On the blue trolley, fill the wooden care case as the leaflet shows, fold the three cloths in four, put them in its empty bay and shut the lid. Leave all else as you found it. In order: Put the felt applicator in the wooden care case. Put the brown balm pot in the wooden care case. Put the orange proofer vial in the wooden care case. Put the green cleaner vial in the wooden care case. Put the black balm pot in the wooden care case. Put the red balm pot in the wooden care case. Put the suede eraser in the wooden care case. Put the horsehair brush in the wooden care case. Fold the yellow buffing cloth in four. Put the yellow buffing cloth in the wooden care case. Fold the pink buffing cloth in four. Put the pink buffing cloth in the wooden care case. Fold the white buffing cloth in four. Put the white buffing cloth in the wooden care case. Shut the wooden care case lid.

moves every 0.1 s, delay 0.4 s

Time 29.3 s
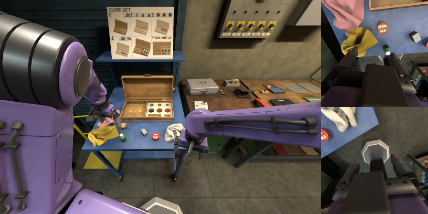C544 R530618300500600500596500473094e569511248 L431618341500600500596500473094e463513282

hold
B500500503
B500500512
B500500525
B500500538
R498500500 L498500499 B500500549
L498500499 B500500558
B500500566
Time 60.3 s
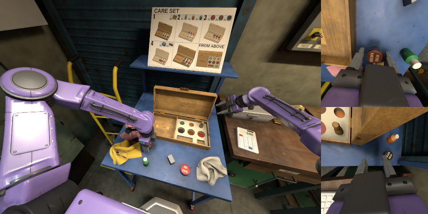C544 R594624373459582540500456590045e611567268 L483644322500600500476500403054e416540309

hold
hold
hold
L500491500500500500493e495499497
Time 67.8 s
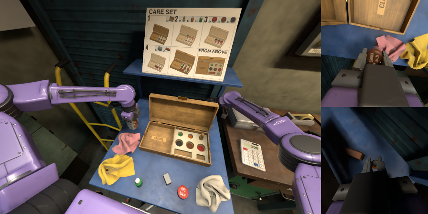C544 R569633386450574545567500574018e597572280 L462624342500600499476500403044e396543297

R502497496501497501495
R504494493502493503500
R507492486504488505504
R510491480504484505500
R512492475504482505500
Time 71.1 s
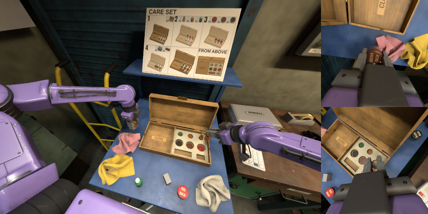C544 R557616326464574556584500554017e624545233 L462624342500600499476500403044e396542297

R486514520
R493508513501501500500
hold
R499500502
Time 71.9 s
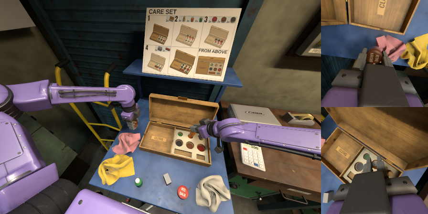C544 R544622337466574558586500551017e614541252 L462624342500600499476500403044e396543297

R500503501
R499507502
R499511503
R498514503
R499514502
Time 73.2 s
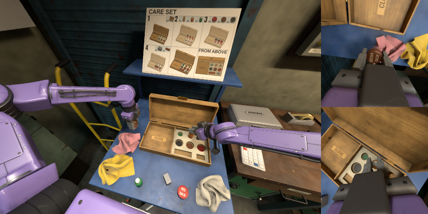C544 R544629338466574558586500551017e614546256 L462624342500600499476500403044e396543297

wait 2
R500502500
R500503500
R500505500
R500504500500500500513
R500503500
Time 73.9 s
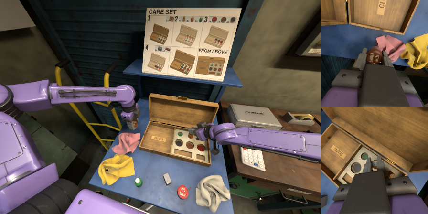C544 R544630338466574558586500551017e614546256 L462624342500600499476500403044e396543297

hold
hold
hold
hold
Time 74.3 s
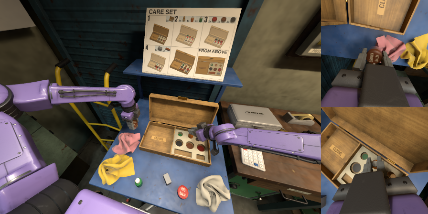C544 R544631338466574558586500551030e615547256 L462624342500600499476500403044e396543297

R503493496
R504486491500500500504
R503477484500499500500
R499474478499497499500e504481477
R488478473498494498500
R475484471497491497500
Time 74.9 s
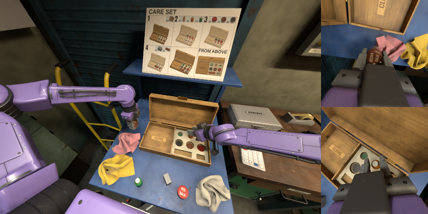C544 R544631337466574558586500551030e615546254 L462624342500600499476500403044e396543297

R465491470496488497500
R459494469496487497503
R457496468496487496500
R456497468496487496500
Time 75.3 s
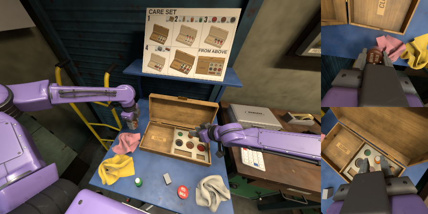C544 R543623330464575556584500555034e615540249 L462624342500600499476500403044e396543297

R456496468496487496500e479487513
R457496468496486497500
R457497468496486497500
R457497468496486497500
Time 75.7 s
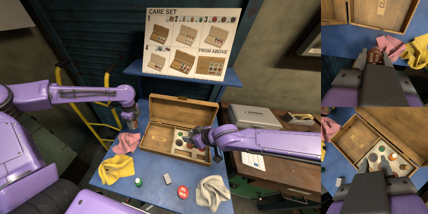C544 R529620319460579547575499566037e608534252 L462624342500600499476500403044e396542297

R458499468496487496500
R458501467497487496500e472493518
R459504467497487496500
R459506466497487496500
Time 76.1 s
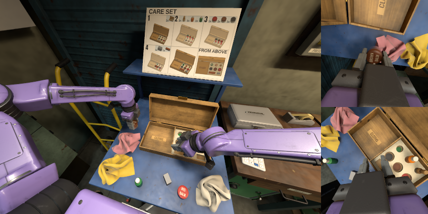C544 R515619309457582537564499577037e601530256 L462623342500600499476500403044e396542297

R460507466498487496500
R460508466498487496500
R461508466498487496500e463500516
R461509466498488496500e463503517
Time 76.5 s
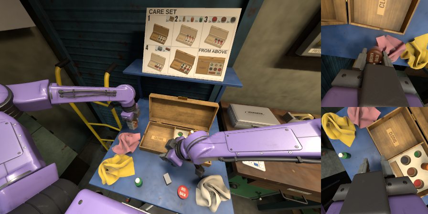C544 R500620298456586527551499586037e590527262 L462624342500600499476500403044e396542297

R464510469498489497500e463504515
R468512473498490497500
R477512482
R486512489
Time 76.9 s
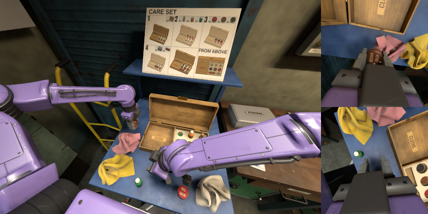C544 R487622287458589518538499592037e577526268 L462624342500600499476500403044e397543297

R493508496
hold
hold
hold
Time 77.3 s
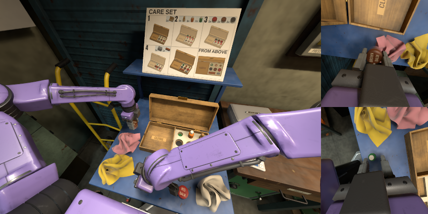C544 R477626279460591513529499596037e566527271 L462624342500600499476500403044e397543297

R499503500
R499506500
R498511500
R497514500500499500497
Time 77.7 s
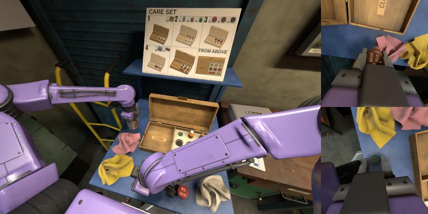C544 R476628278459590512528500596037e565527271 L462624342500600499476500403044e396543297

R497514500
R497511501500500500500
hold
hold
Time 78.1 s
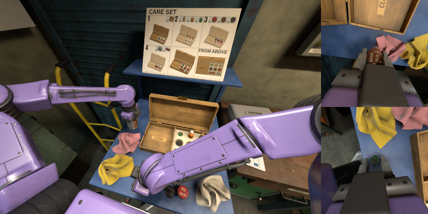C544 R475631278459591512528500596037e562528272 L462624342500600499476500403044e396543297

hold
R500500499500500500495
hold
R500500500500500500495
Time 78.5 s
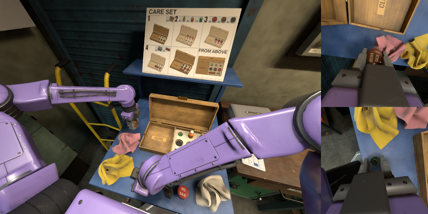C544 R474634278459591512528500596034e560528272 L462624342500600499476500403044e396543297

R500500500
R500500500500500500495
hold
R500500500500500500495
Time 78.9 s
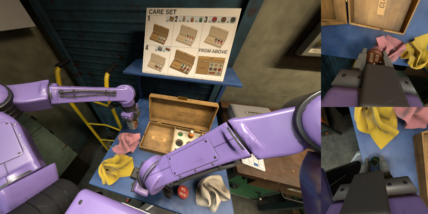C544 R474634278459591512528500596024e559528272 L462624342500600499476500403044e396543297

hold
hold
R500500500500500500495
R500500500500500500495
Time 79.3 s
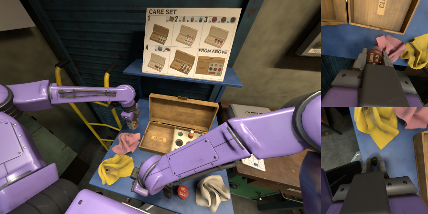C544 R474634278459591512528500596017e559528272 L462624342500600499476500403044e396543297

R500500500500500500504
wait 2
R501492500
R502482502e516499498
R505470505e527498497
R510464509500502500500e533497495
R517468517500505500500e534496493
R523476524500509500500e533497491
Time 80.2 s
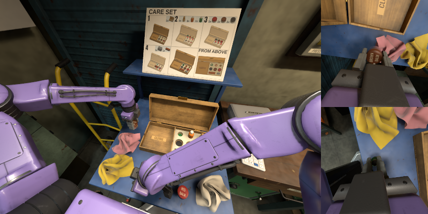C544 R474633278459591512528500596017e561528272 L462624342500600499476500403044e396543297

R530487531500512500500
R534493535500514500500
R537496537500515500500
R538497538500516500500e525501491
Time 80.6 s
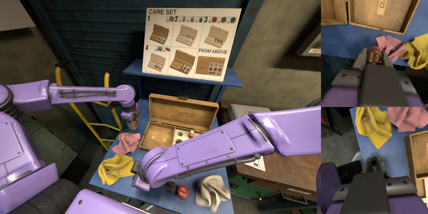C544 R478622282460590514531500595017e572527270 L462624342500600499476500403044e396543297

R538498538500516500500e524502491
R538498539500516500500e522503492
R537498539500515500500e519503492
R537498539500515500500e517503493
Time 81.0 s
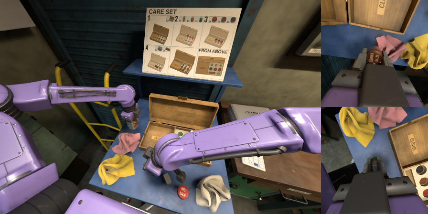C544 R489619294462590519546500589017e582527267 L462624342500600499476500403044e396543297

R537499539501516499500e514503494
R537500539501517499500
R536502540500518499500
R535503541500518500500
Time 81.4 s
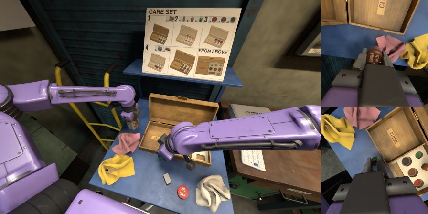C544 R502619307466590526561501579017e589528264 L462624342500600499476500403044e396543297

R535504541500518500500
R534505541500518500500e502505504
R532505539501516500500e501507506
R528506537501514500500
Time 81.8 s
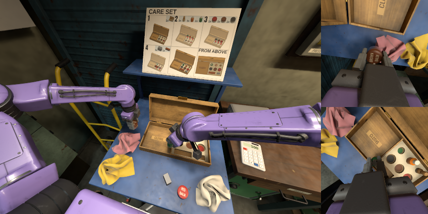C544 R514619320472590532575500566017e592529263 L462623342500600499476500403044e396543297

R520507529501509500500
R512507520500505500500
R505505510
R502502504500501500500
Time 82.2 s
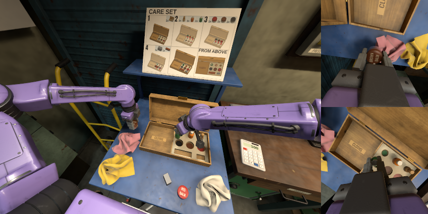C544 R526621334479590537587500549017e593531265 L462624342500600500476500403044e396543297

hold
hold
hold
R500502500
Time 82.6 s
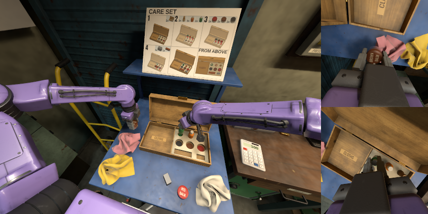C544 R530623340481590538590501544017e592533267 L462624342500600499476500403044e396542297

R499505500
R499510501
R499513501
R500514501
R500513500
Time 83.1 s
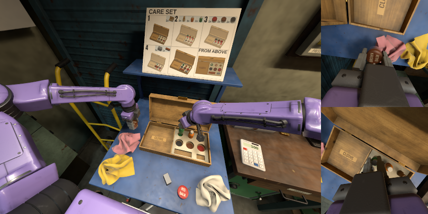C544 R530623341481590538590500544017e592533267 L462624342500600499476500403044e396543297

R500510500
R500508500
R500506500
R500504500
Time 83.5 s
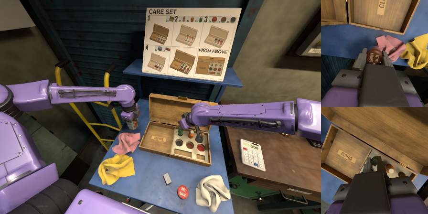C544 R530628341481590538590500543017e591535269 L462624342500600499476500403044e396542297

hold
hold
hold
R500502500e502503501
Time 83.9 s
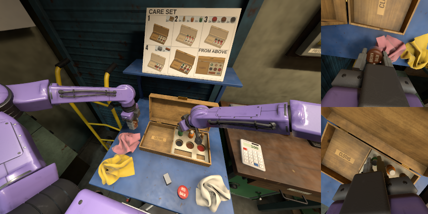C544 R530630341481590538590500544017e590535270 L462624342500600499476500403044e396543297

R500503500e502503502
R500505500e501503502
R500505500500500500513e499502502
Re499501501
hold
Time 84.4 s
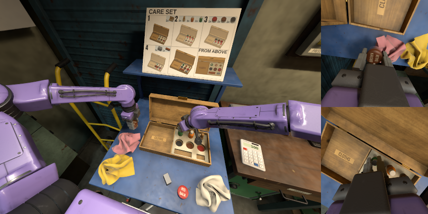C544 R530631341481590538590500544017e590536270 L462624342500600499476500403044e396542297

hold
hold
hold
R502492497
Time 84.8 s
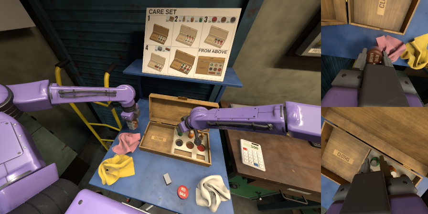C544 R530632341481590538590500544030e590536271 L462624342500600499476500403044e396543297

R504484493500500500505
R510474488
R517470484500500500503
R528473482501500500500e531492469
R538481482501499501504 L501500499
R546489482501499501500 L507500498
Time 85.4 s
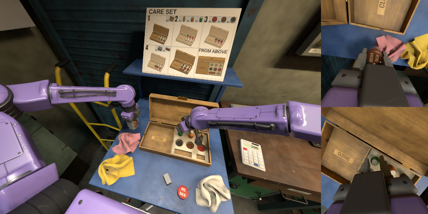C544 R530629340481590538590500544035e592534268 L462624342500600499476499403044e396543297

R550493483502498501504 L516500496
R550494483 L528500492
R550494483502499501504e539517458 L537501489
R550495484501499501500e537521458 L542501487
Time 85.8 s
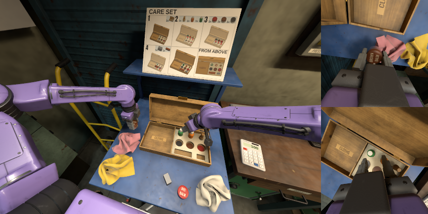C544 R540621334481590539590500544042e603532257 L462624342501600499476500403044e397542297

R549497487501499501504e534525460 L545501486
R548501497501499500500 L545501486
R547505508502499500504 L545501486
R545509518 L545501487e537493512
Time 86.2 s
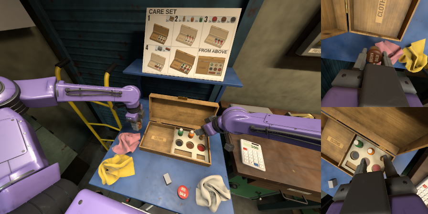C544 R557619328479589541589500546050e617537243 L471624340500600500476500403044e405538301

R544511525502500501504 L545501487e538495511
R543513529 L546502487e539497510
R540514531 L546503488501500500500e540497509
R533516534 L545504488
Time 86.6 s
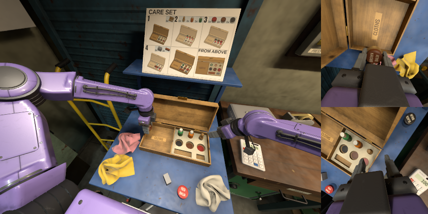C544 R573619328477588543588500547058e624545235 L486624335500600500476500403044e418534306

R526519538501500500500 L545505488
R519522543 L545506489
R515524545 L545507489
R511524544501501500500 L546507489
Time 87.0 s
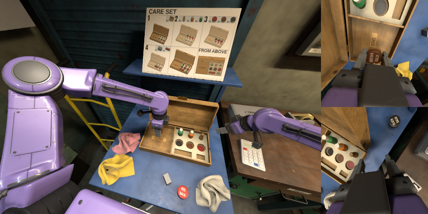C544 R587623337476587543588501547062e625551239 L502625331500600500476500403044e432533309

R508522542 L545507489e540510503
R502517538 L544507490
R496513534 L542508490
R491510531 L538509491
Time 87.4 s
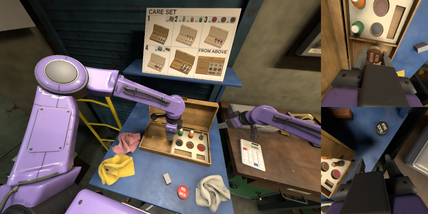C544 R594631351476587544588500547062e621556251 L517627327499600500476500403044e447534310

R488509528e483515524 L533511493
R490507523 L525510495
R492505518 L517509497
R495503511
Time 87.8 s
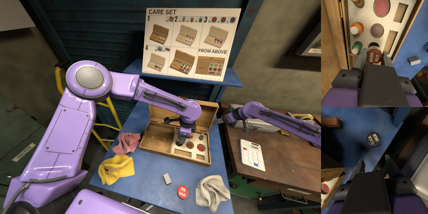C544 R595637364476587544588501547062e615561262 L532630323499600500476500403044e460538310

hold
hold
hold
L500500500
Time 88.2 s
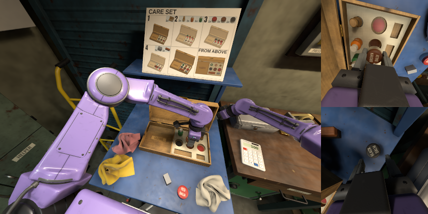C544 R592640371476586544589500546062e611565268 L540633322499600500476500403044e466541310

hold
L501501500
L501503500
L501507499
L502511499
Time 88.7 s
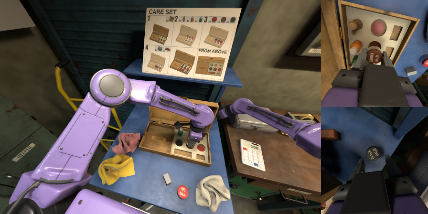C544 R591640372477586545589500546062e610565268 L541634322500600500476500403044e467541310

L502514499
L501514500
L500511500
L500508500
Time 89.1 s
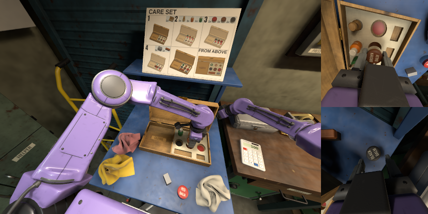C544 R591640372477586545589500546062e611565268 L541636322500600500476500403044e468542310

L500506500
L500505500
hold
hold
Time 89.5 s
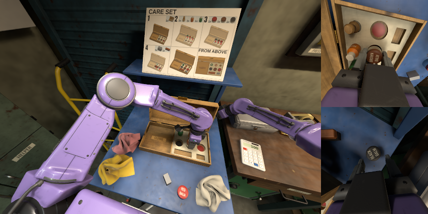C544 R591640372477586545589500546062e610565268 L541640322500600500476500403044e469544310

hold
hold
L500502500
L500503500
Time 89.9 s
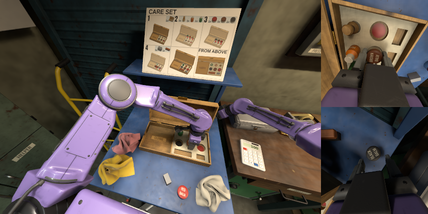C544 R591640372477586545589500546062e611565268 L541641322500600500476500403044e469545310

L500504500
L500504500500500500510
L500503500500500500508
hold
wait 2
